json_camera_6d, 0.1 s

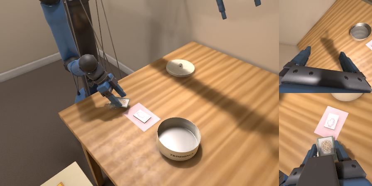R -89 30 907, 57 69 44, -21 65 -73, 60. L 342 -284 656, 36 92 18, -88 27 38, 94. Camera 673, -1 -75 -66
{"right": {"position": [-0.089, 0.030, 0.907], "rotation": [0.793, -0.323, -0.516, -0.213, 0.648, -0.732], "gripper": 0.060}, "left": {"position": [0.342, -0.284, 0.656], "rotation": [-0.300, 0.295, -0.907, -0.883, 0.274, 0.381], "gripper": 0.094}}

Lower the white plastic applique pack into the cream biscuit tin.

{"right": {"position": [-0.054, 0.030, 0.869], "rotation": [0.778, -0.284, -0.561, -0.285, 0.636, -0.717], "gripper": 0.054}, "left": {"position": [0.342, -0.284, 0.656], "rotation": [-0.300, 0.295, -0.907, -0.883, 0.274, 0.381], "gripper": 0.094}}
